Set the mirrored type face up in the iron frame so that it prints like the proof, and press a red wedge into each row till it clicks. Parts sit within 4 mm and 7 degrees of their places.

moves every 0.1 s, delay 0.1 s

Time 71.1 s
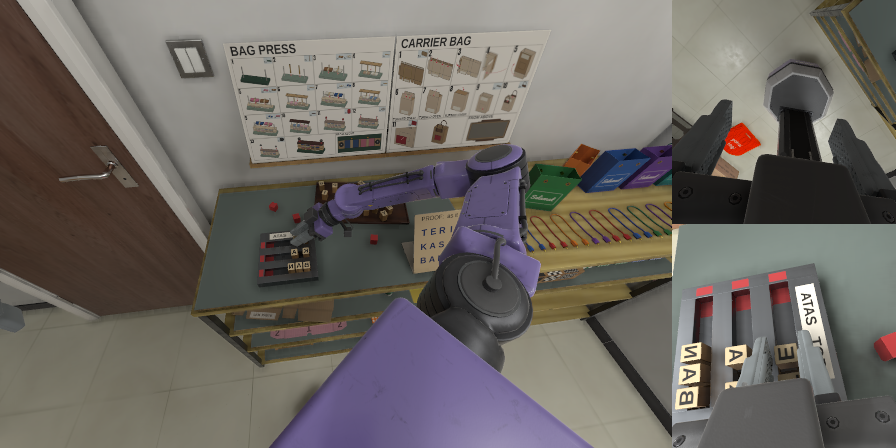C551 R467657364424564490487500599027e575577341 L400572265500600500569500572094e400524181 E454551

R520475508502498493500
R536478514504498487500
R551485520506497482500
R561492523507496479500
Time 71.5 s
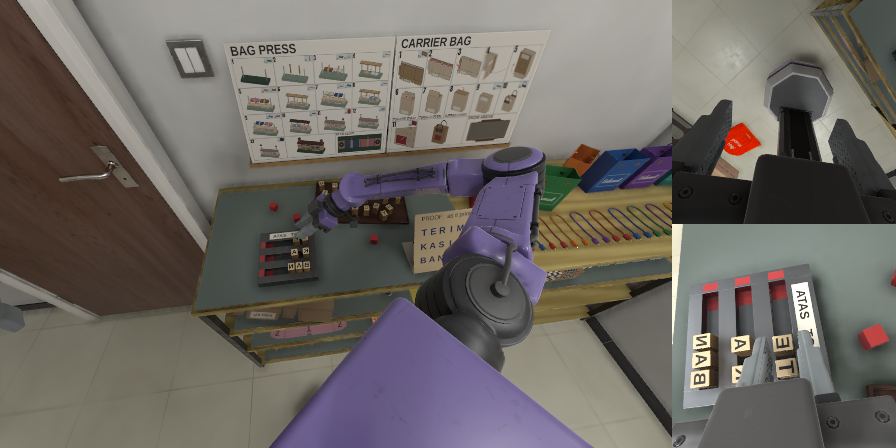C551 R475650367430571491485498599027e581576337 L400572265500600500569500572094e400524181 E454551

R567499526507495477500
R569503528507495476500
R571506528507494475500
R571507528506494475500e511499491
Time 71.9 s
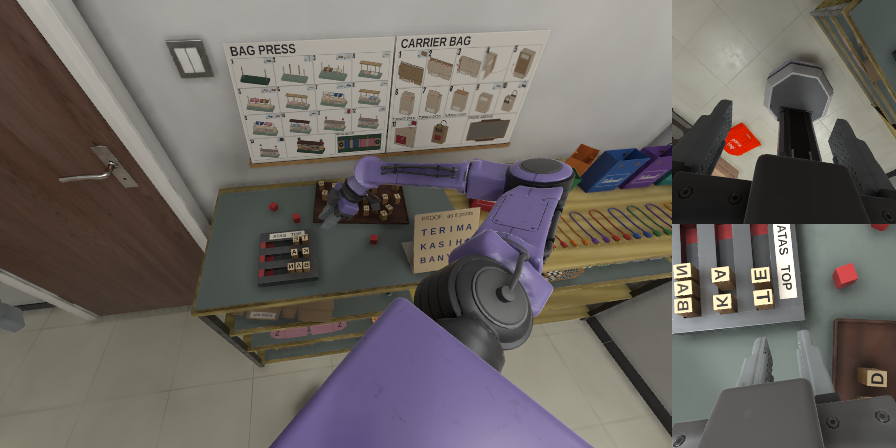C551 R495650374449586494480495598027e588578331 L400572265500600500569500572094e400524181 E454551

R572508527506494475500
R572509527505494475500
R571509527505494475500
R568510526505493476500
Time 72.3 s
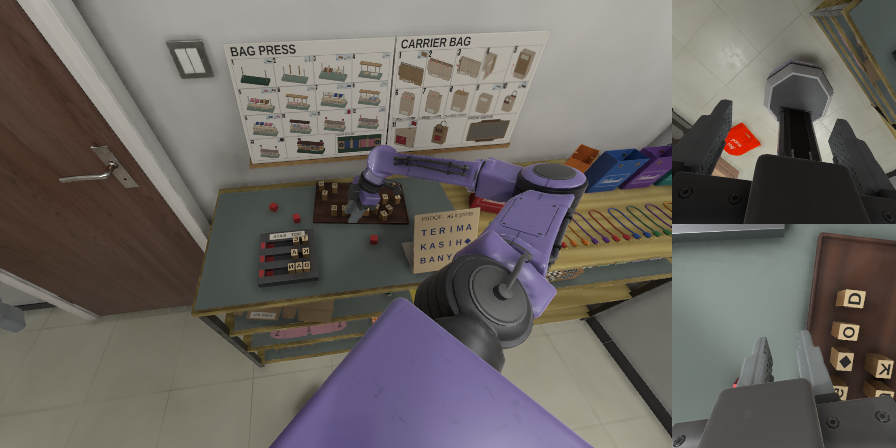C551 R516653382472596497472495596027e590578329 L400573265500600500569500572094e400524181 E454551

R563511524504494477500
R554512520503494480500
R544511517502496484500
R532509512502497488500
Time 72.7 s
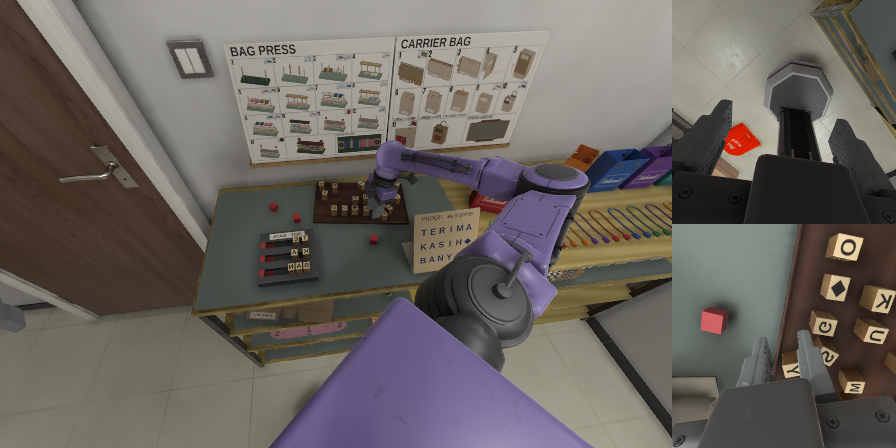C551 R533656389494600499466499594027e590578329 L400573265500600500569500572094e400524181 E454551

R520506507
R510503503
hold
hold
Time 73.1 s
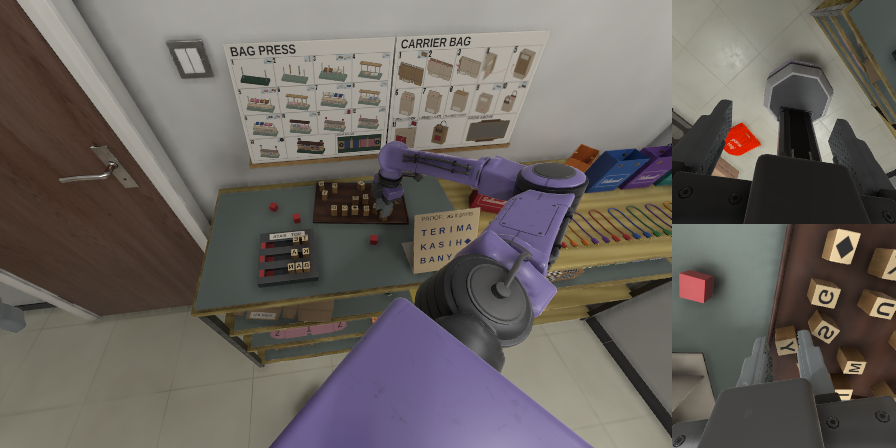C551 R538658391500600500465500594027e590578329 L400573265500600500569500572094e400524181 E454551

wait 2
R500504500
R501508501500499500500
R501512501
R501514500
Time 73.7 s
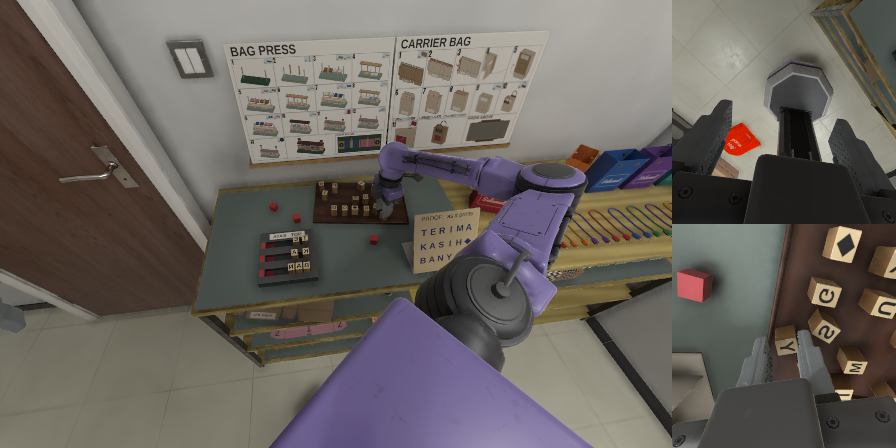C551 R538659391500600500465500593027e590577330 L400573265500600500569500572094e400524181 E454551

R500514500
R500512500
R500508500500500500500
hold
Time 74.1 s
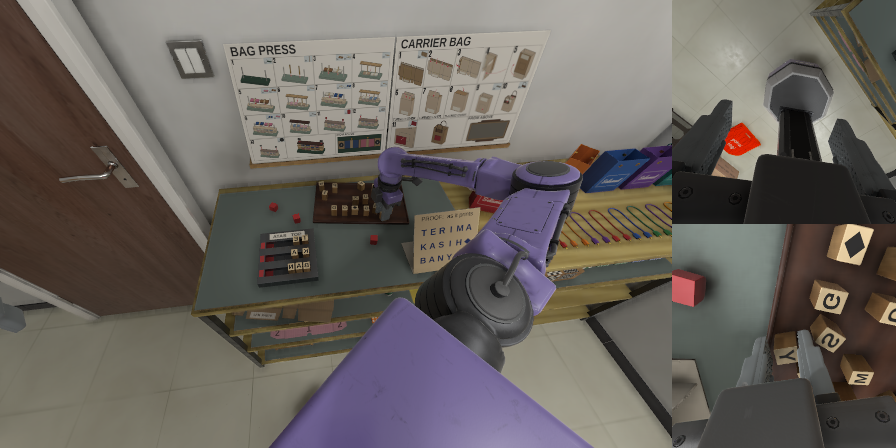C551 R538663391500600500464500593027e589577331 L400573265500600500569500572094e400524181 E454551

hold
hold
hold
R500500500500500500473
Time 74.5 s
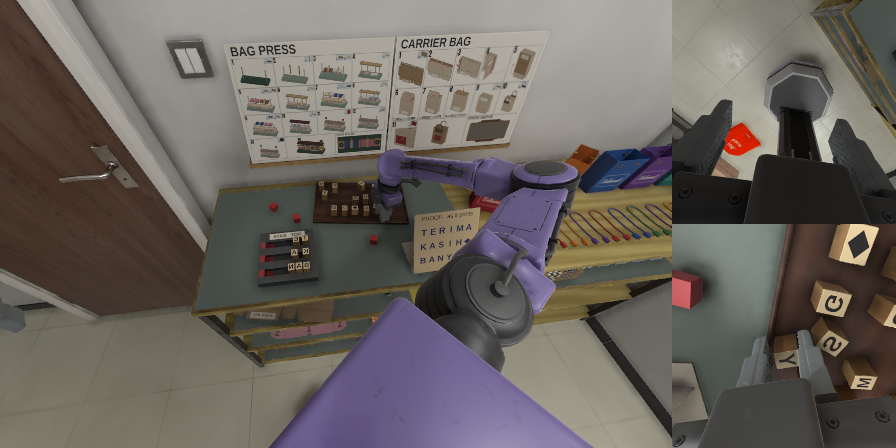C551 R538664391500600500464500593027e588577331 L400573265500600500569500572094e400524181 E454551

hold
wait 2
R500495500
R500486500
R497476498
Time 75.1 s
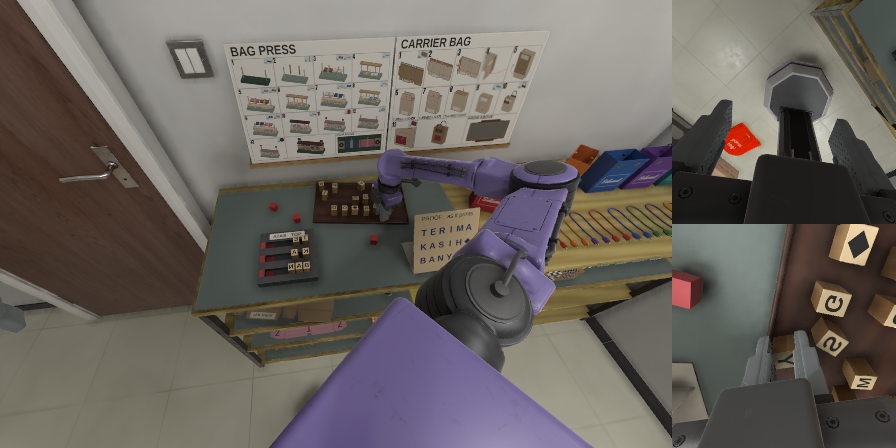C551 R538663391500600500464500593021e589577331 L400573265500600500569500572094e400524181 E454551

R491469494500501500500
R480468486500502500500
R465472476500503500500
R452479468500504500500
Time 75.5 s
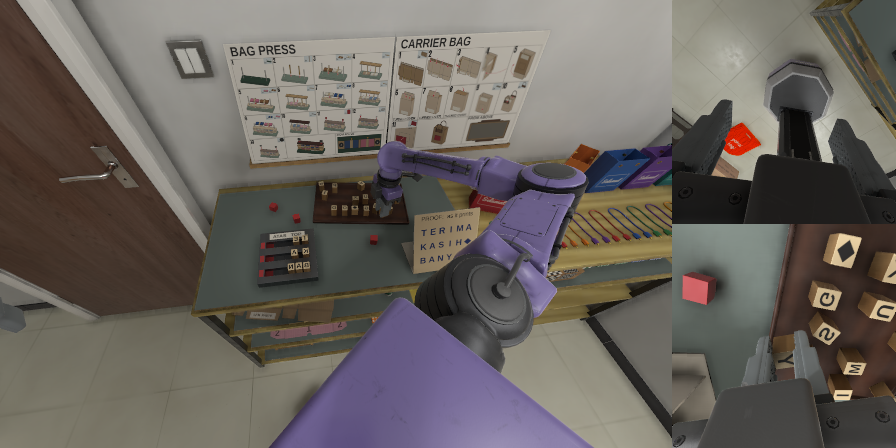C551 R535655389500600500465500594021e590577329 L400573265500600500569500572094e400524181 E454551

R443485462499505500500
R440490459499505500500
R438493458499506500500
R438495457500506500500
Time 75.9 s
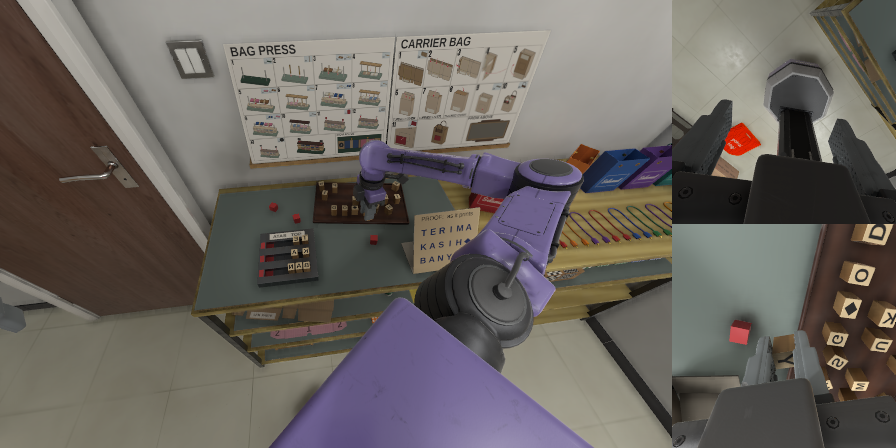C551 R519650378500600500470500595021e586576333 L400573265500600500569500572094e400524181 E454551

R438496457500506500500
R438496457500505500500
R438497457499505501500e460493526
R438497457499505501500e456493525
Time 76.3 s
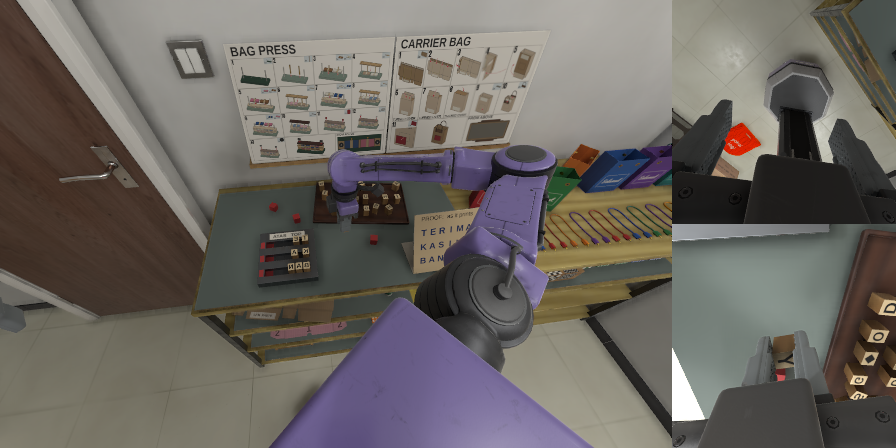C551 R500649366501600501475500597021e576573341 L400573265500600500569500572094e400524181 E454551

R438498457499506501500e450495524
R438498458500506501500e446493522
R438500458500506500500e442493520
R441503460500505500500e439494516
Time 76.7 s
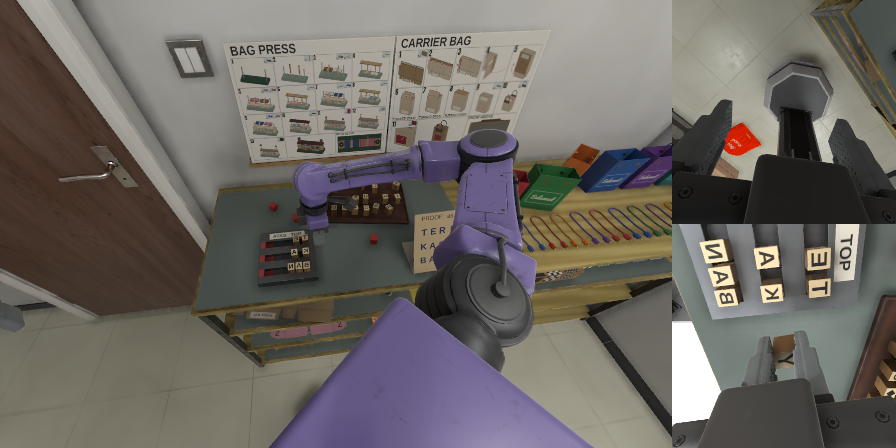C551 R482648353500600500481500598021e560571348 L400572265500600500569500572094e400524181 E454551

R446507463500504500500e442496512
R455511468500504501500e451501508
R464513474500503501500
R475512482
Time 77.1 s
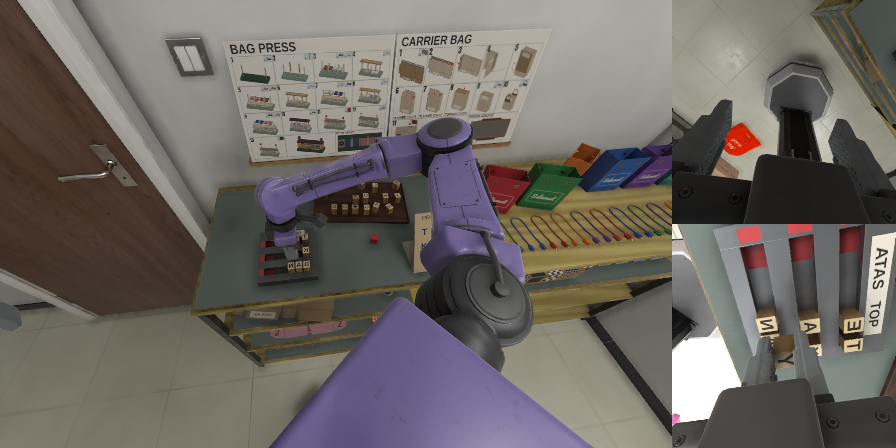C551 R466649342501600500486500599021e544570351 L400572265500600500569500572094e401523181 E454551

hold
R493504495
hold
hold
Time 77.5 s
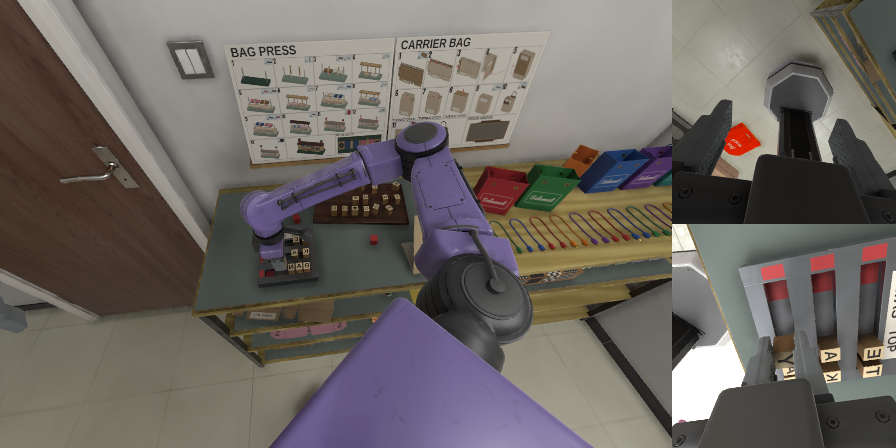C551 R461653339500600500487500599021e540572351 L400573265500600500569500572094e400524181 E454551

hold
R500504500
R500509500
R500514500500501501500
R500515500
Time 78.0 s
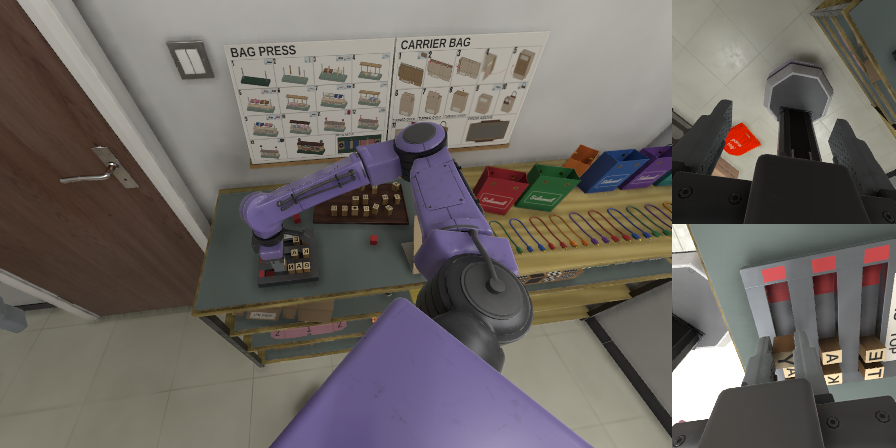C551 R461655339500600500487500599021e539573352 L400573265500600500569500572094e400524181 E454551

R500515500
R500513500500500500500
R500512500
R500510500
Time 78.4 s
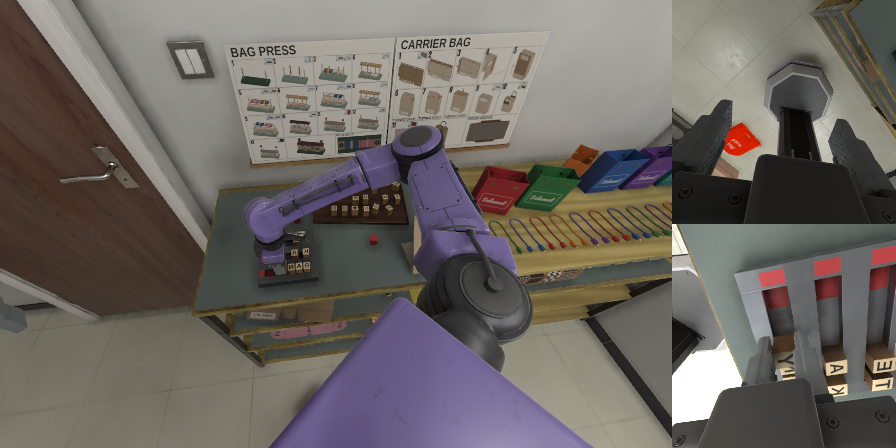C551 R461659339499600500488500599021e538574351 L400573265500600500569500572094e400524181 E454551

R502508500
R505506501
R507504501
R508502501
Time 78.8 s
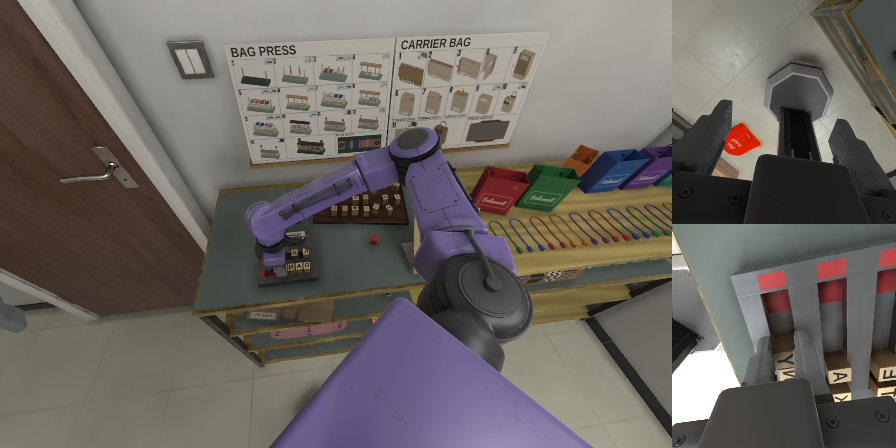C551 R461662339499600500487500599021e539575351 L400573265500600500569500572094e400524181 E454551

R506501500
R504501500
hold
hold
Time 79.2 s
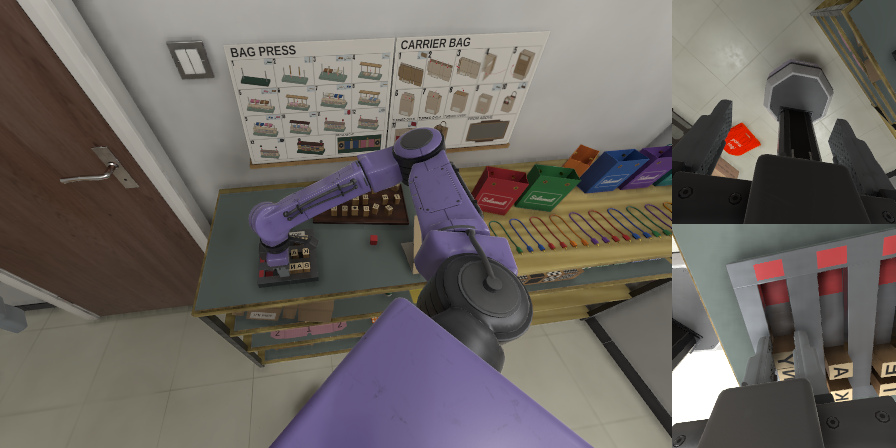C551 R463662339499600500487500599021e540575352 L400573265500600500569500572094e400524181 E454551

R501501500500500500512
hold
hold
hold
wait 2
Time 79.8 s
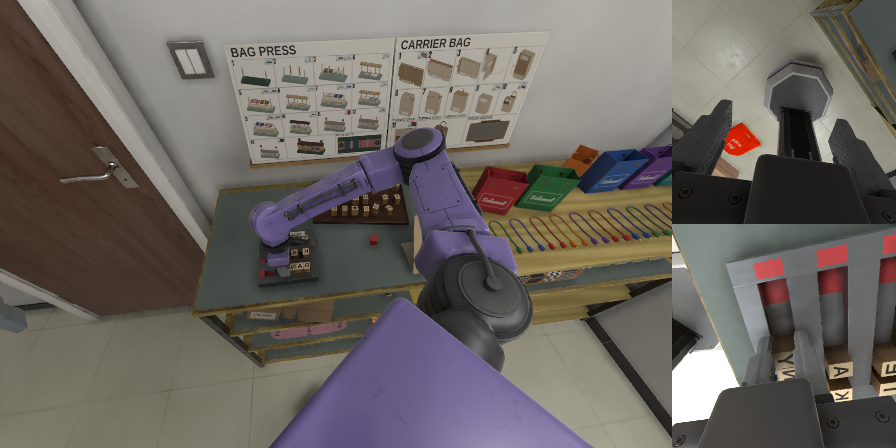C551 R463662339499600500487500599033e540575352 L400573265500600500569500572094e400524181 E454551

R500499500
R500491500
R502481501
R510472507502498498500e513491499
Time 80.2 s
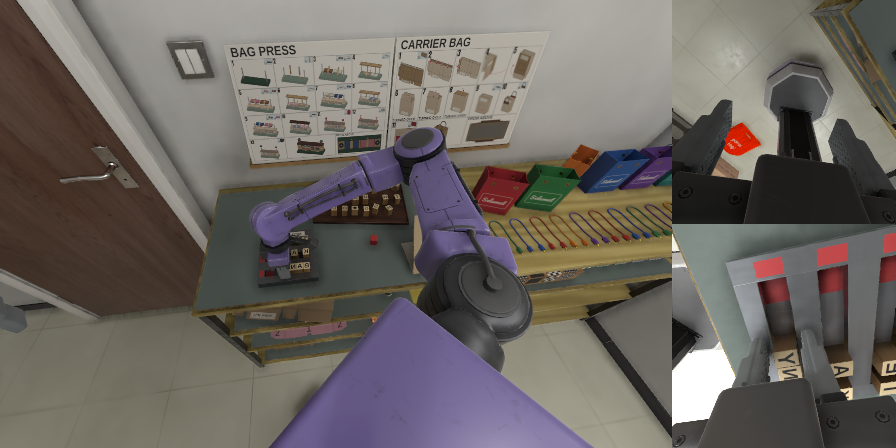C551 R463660339499600500487500599033e541574351 L400573265500600500569500572094e400524181 E454551

R521468515504495496500
R535471527507492493500
R546477539510490491500
R553486547511489489500
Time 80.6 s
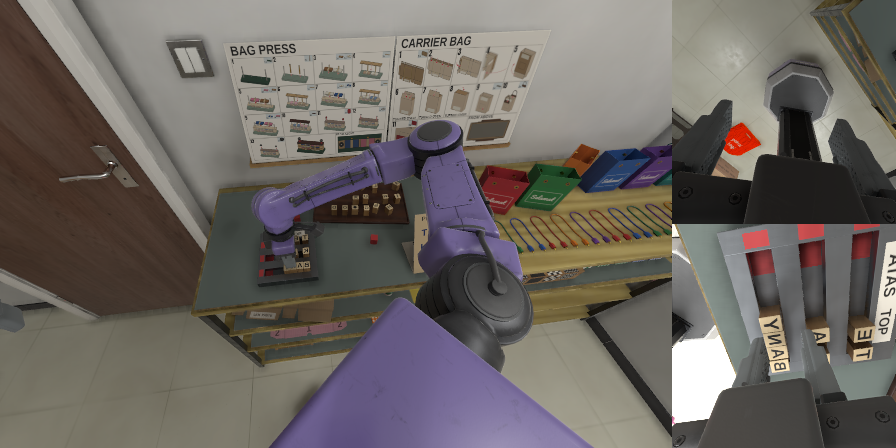C551 R471651345504600506481495598033e548570351 L400572265500600500569500572094e400524181 E454551

R557493552512488488500e538501492
R558497554512488487500e537506491
R559500556512488486500
R559502556512488486500
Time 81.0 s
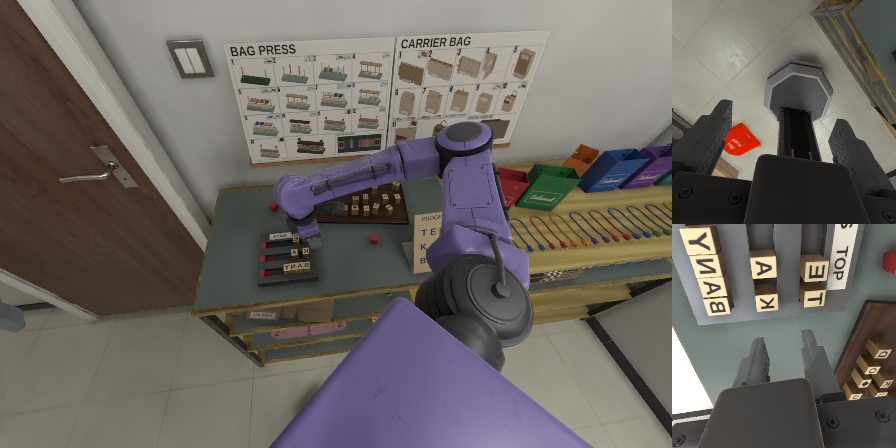C551 R488650361514597519468487594033e560571348 L400573265500600500569500572094e400524181 E454551

R559502557511488485500
R559502557511488485500
R559502557511488485500
R559501556511488484500
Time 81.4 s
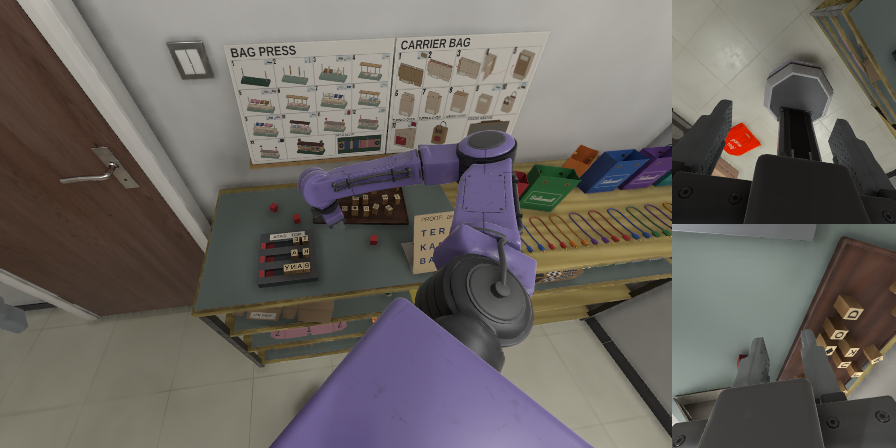C551 R505650377525592531455482587033e569573344 L400573265500600500569500572094e400524181 E454551

R559501556510489484500e524509487
R559501556510489483500
R559501556510490483500
R558502556509490483500
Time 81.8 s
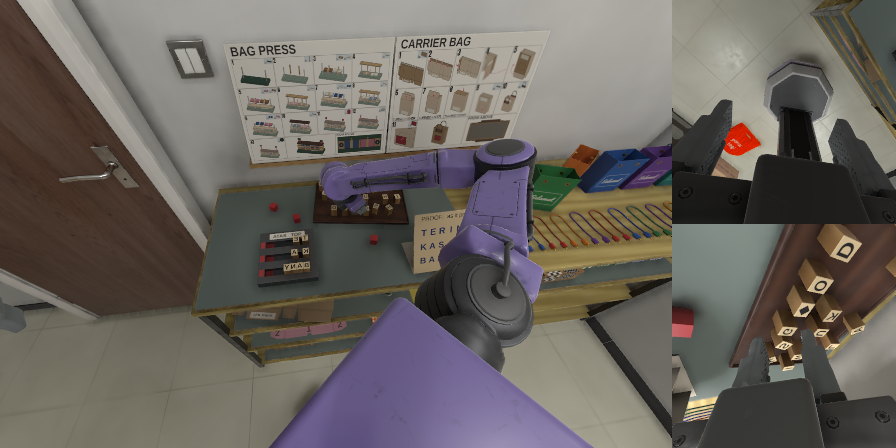C551 R522650394535583544442482580033e576574341 L400572265500600500569500572094e400524181 E454551

R558502556509490483500
R558504555508490483500
R556506554508491484500
R551510550506493486500
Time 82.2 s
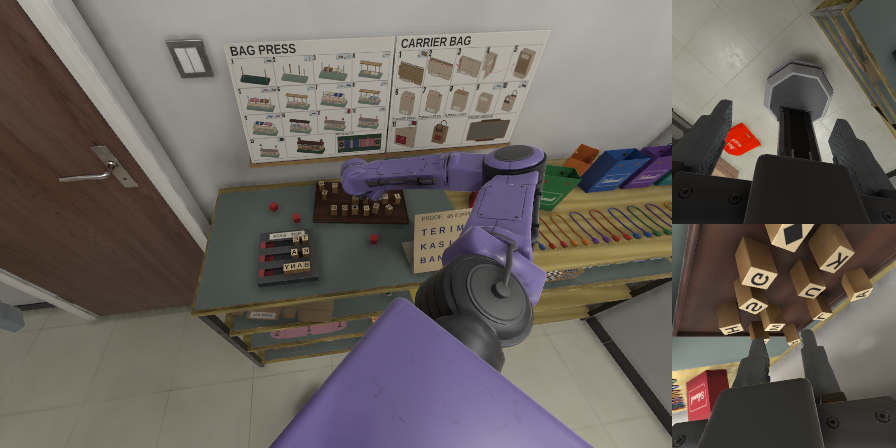C551 R539651410543572554432487572033e579576339 L400572265500600500569500572094e400524181 E454551

R544514545505495489500
R535516537504496492500
R527515529503497494500
R518511519
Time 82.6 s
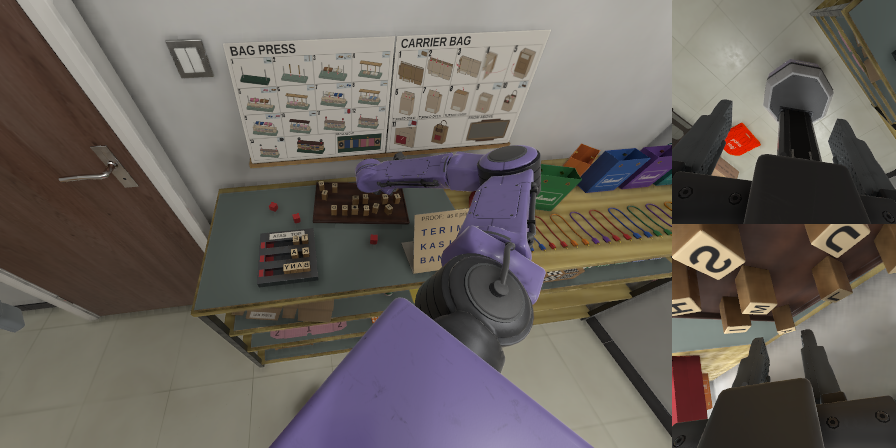C551 R551655422548565559428491569033e577576340 L400572265500600500569500572094e400524181 E454551

hold
hold
hold
hold
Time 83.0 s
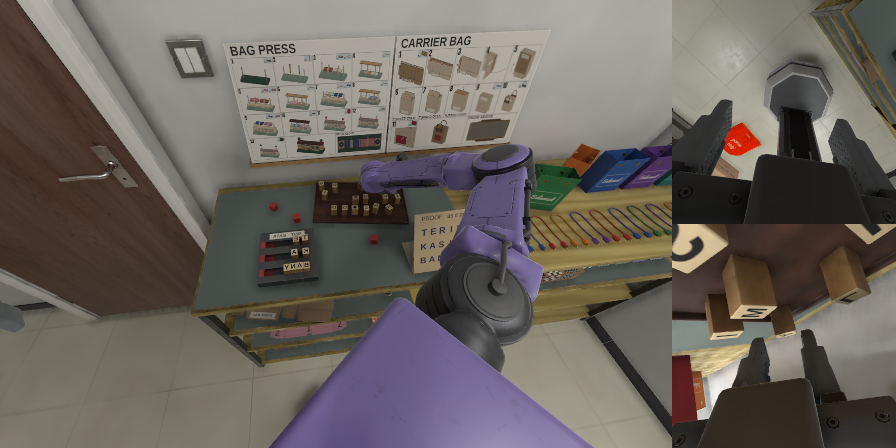C551 R554657425548564560427491568033e576576341 L400572265500600500569500572094e400524181 E454551

hold
R501503502
R503505505
R505508507
R507509509
R507509509
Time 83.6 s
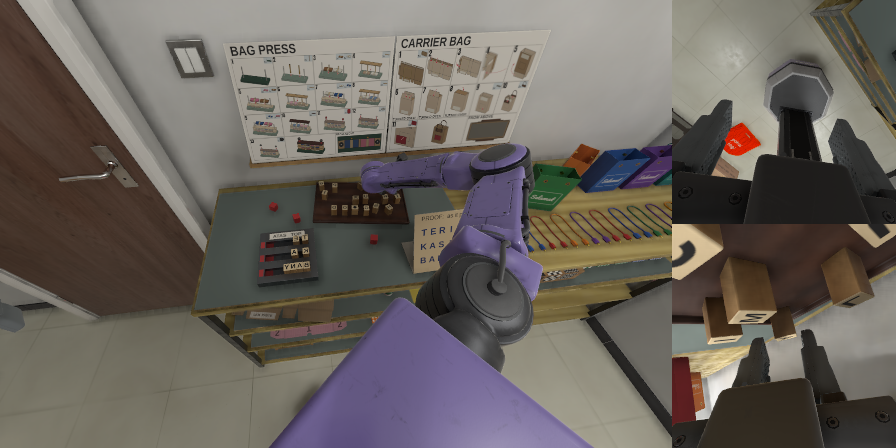C551 R555658426548564560427491568033e574576342 L400572265500600500569500572094e400524181 E454551

R506508508
hold
hold
hold
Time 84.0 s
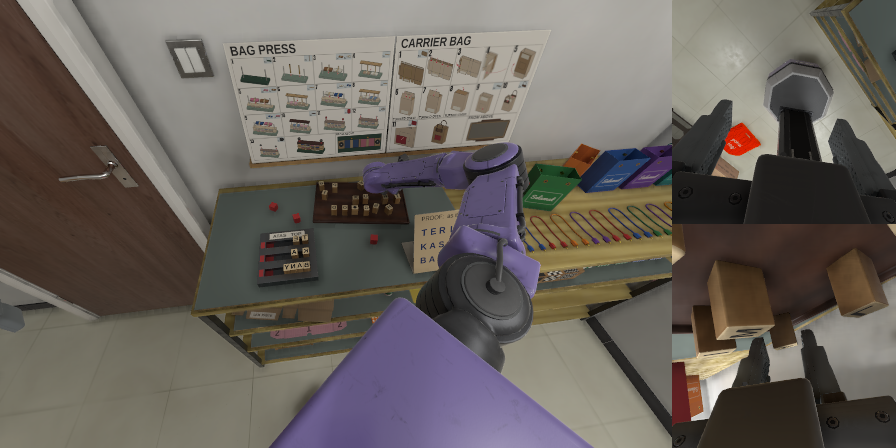C551 R556661429548564560427491568033e573577342 L400572265500600500569500572094e400524181 E454551

hold
R500500500500500500467
hold
hold
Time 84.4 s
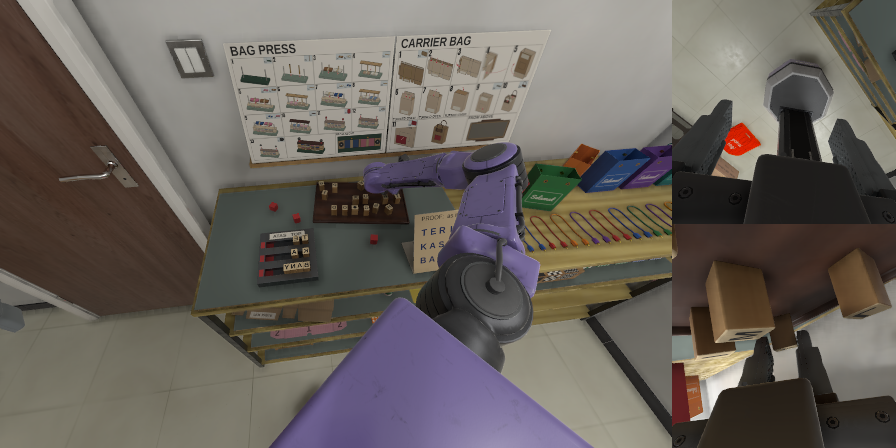C551 R556661429548564560427491568021e573577343 L400572265500600500569500572094e400524181 E454551

R500500500
R499499499
R495494494
R490487487
R483476478501501499500
R478469470503502498500
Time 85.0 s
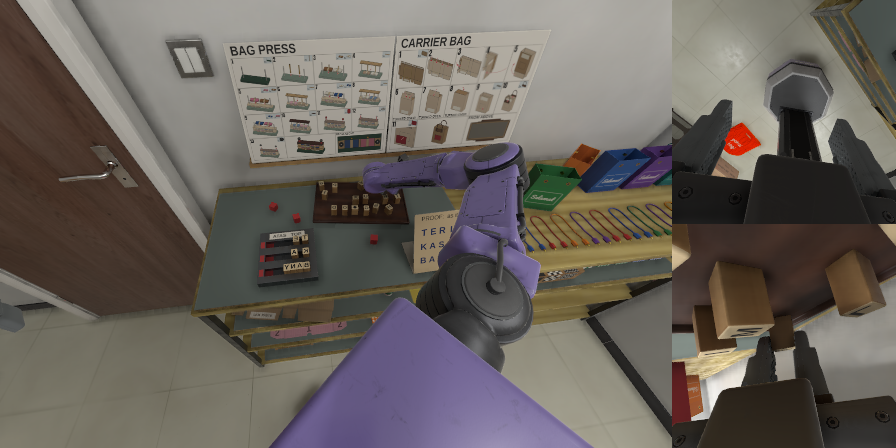C551 R555659427548564560427491568021e575576341 L400572265500600500569500572094e400524181 E454551

R468465462503504498500
R460466455502507499500
R452473450500510500500
R446481448498512500500e476496514 Le500500499
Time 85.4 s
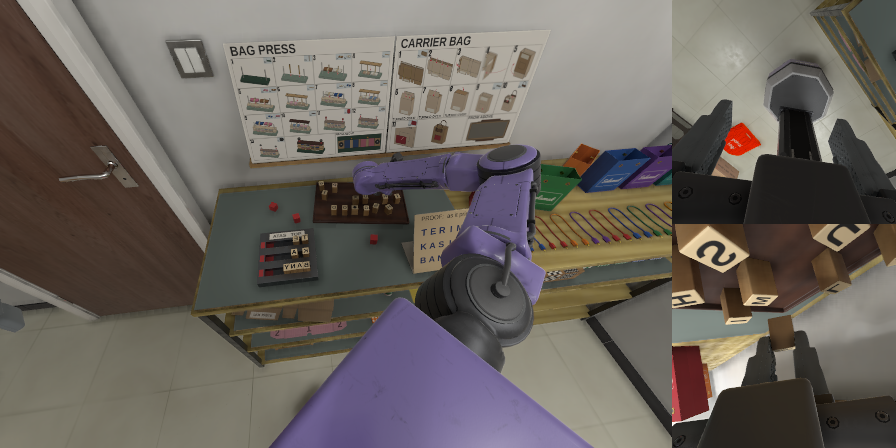C551 R545649416551562559430490571021e577575340 L400572265500600500569500572094e400524181 E454551

R442488447497513501500
R440494446496513501500
R439497445496513501500
R439499445496513501500
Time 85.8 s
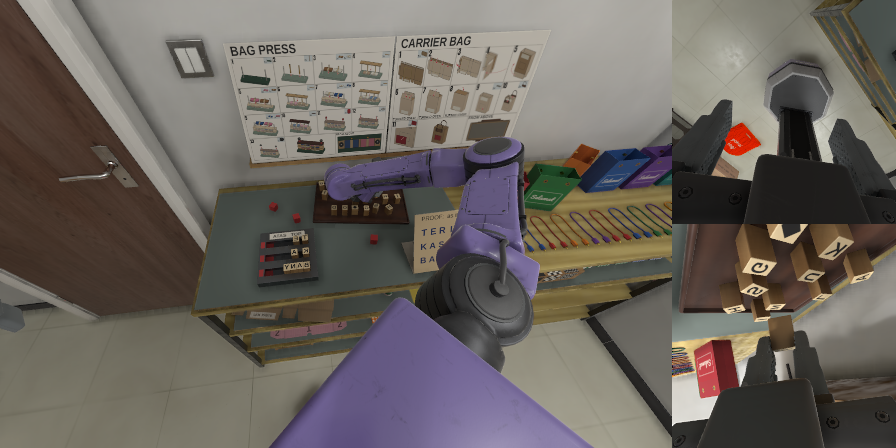C551 R529645400557564551440491579021e566574346 L400572265500600500569500572094e400524181 E454551

R439499445496514501500
R439499445496514501500e435489514
R439499444496514500500e430489510
R438498444497514500500e428488504
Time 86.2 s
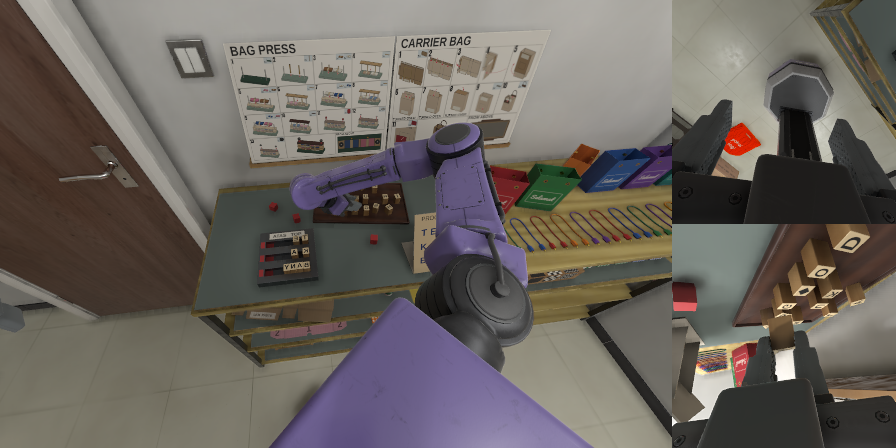C551 R511645384563566540451494587021e548570351 L400572265500600500569500572094e400523181 E454551

R438499444497514500500e425487499
R439500444498514499500e425488493
R439498445498514499500e427491488
R440499444498514499500e426493482
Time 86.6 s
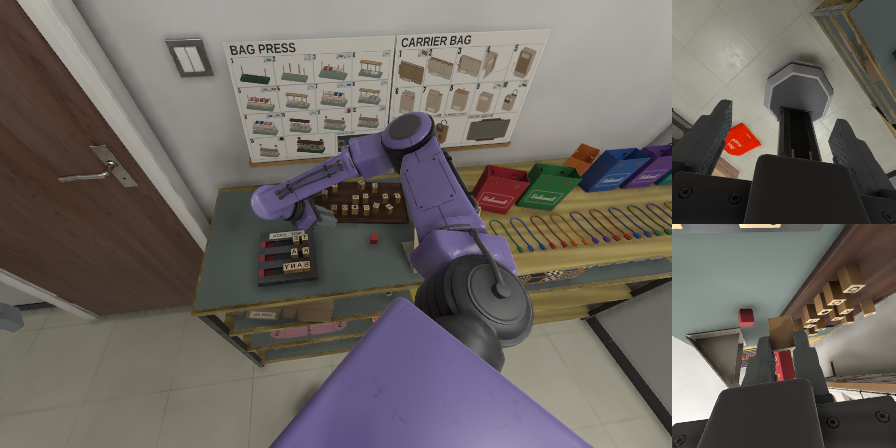C551 R492644368568567529464496593021e525566350 L400572265500600500569500572094e400523181 E454551

R440501444498513499500e429497477
R441503445498513498500e432501472
R444507449498512498500e436507469
R450511454499511498500e443512468
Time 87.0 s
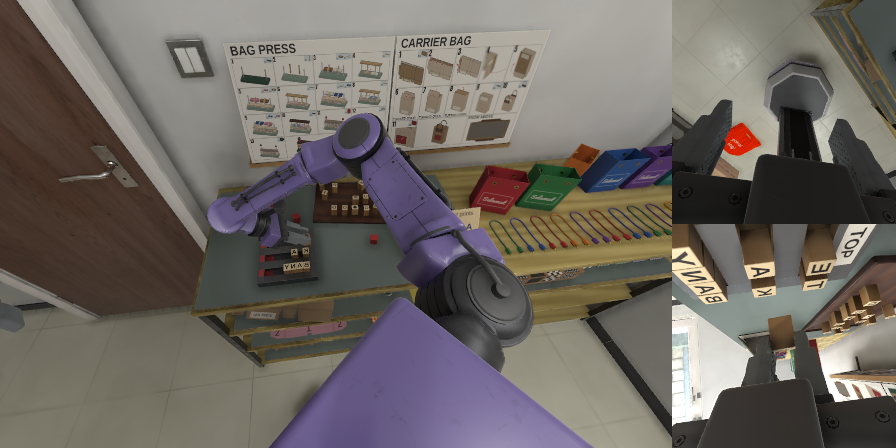C551 R474645352573566519477499597021e504566343 L400572265500600500569500572094e400524181 E454551

R459513462499509498500e455515471
R469514470499507499500
R481511481
R490507490500503500500
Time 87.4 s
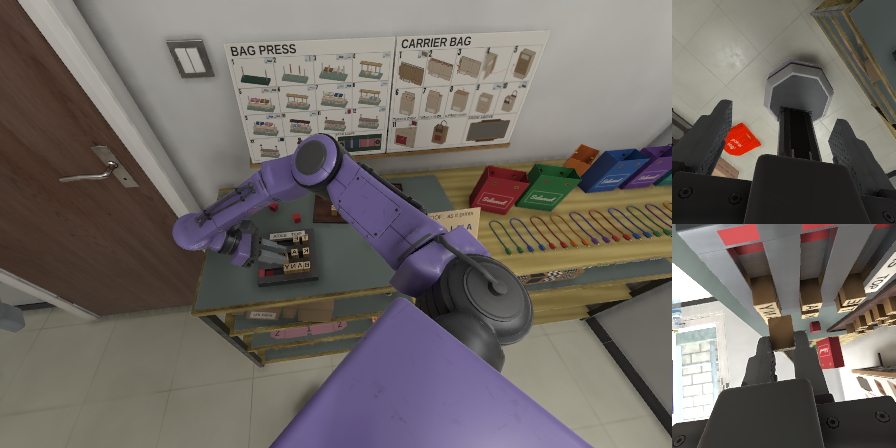C551 R462649340576564511486500599021e492571335 L400573265500600500569500572094e400524181 E454551

hold
hold
hold
hold
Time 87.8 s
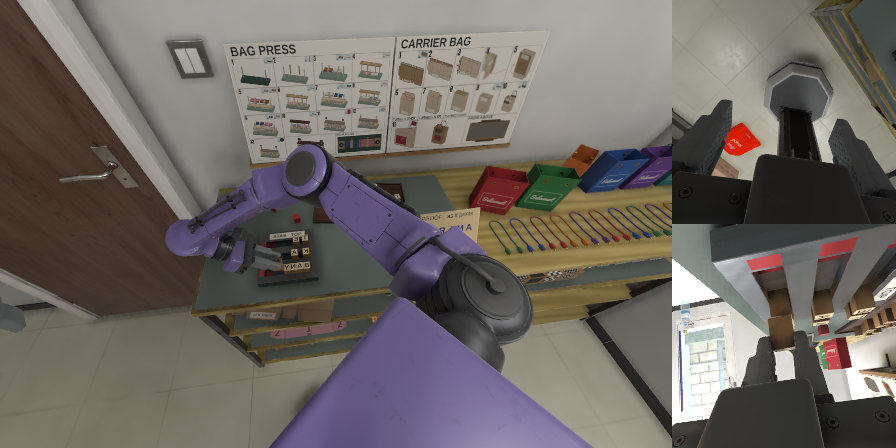C551 R460650339576564509488500599021e490572334 L400573265500600500569500572094e400524181 E454551

R500506500
R499511500
R499516500
R499516500
R500516500
